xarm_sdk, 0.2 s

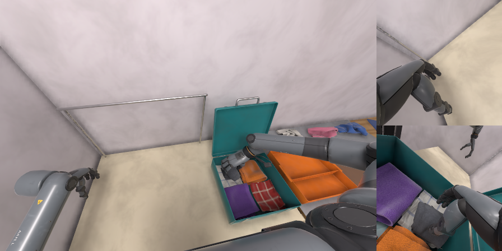R 411 -318 73, 1 0 -100, -1 100 0, 58, tips 17 9 124, 27 84 125, 6 84 125, -16 84 121. L 417 393 151, -20 0 -98, -98 -1 20, 80, tips 17 2 123, 28 -94 125, 6 -95 124, -17 -94 121. Base. Head -10 45. Camera 131 -14 757, 70 -12 -71, -17 -98 0
right.set_servo_cartesian([411.4, -318.4, 72.9, 179.9, 0.5, -179.4])
right.set_gripper_position(515)
right.move_thumb(16.8, 9.5, 123.9)
right.move_index(26.9, 84.0, 124.7)
right.move_middle(5.6, 84.2, 124.8)
right.move_ring(-15.9, 84.4, 121.0)
left.set_servo_cartesian([417.4, 393.5, 150.7, 168.4, -0.1, -89.4])
left.set_gripper_position(706)
left.move_thumb(16.7, 1.9, 123.4)
left.move_index(27.9, -94.3, 125.1)
left.move_middle(5.6, -94.5, 124.4)
left.move_ring(-16.8, -94.4, 121.5)
base.move(0.0, 0.0, 0.0)
head.move(-9.9, 45.1)

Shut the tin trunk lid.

right.set_servo_cartesian([409.4, -318.1, 94.2, 179.8, 0.4, -179.4])
right.set_gripper_position(569)
right.move_thumb(16.9, 6.2, 123.9)
right.move_index(27.4, 87.3, 124.8)
right.move_middle(5.6, 87.5, 124.8)
right.move_ring(-16.4, 87.7, 121.0)
left.set_servo_cartesian([417.3, 393.6, 150.7, 168.4, -0.1, -89.4])
left.set_gripper_position(703)
left.move_thumb(16.8, 1.9, 123.4)
left.move_index(27.8, -94.4, 125.1)
left.move_middle(5.6, -93.9, 124.4)
left.move_ring(-16.7, -94.6, 121.4)
base.move(-0.1, 0.0, 0.0)
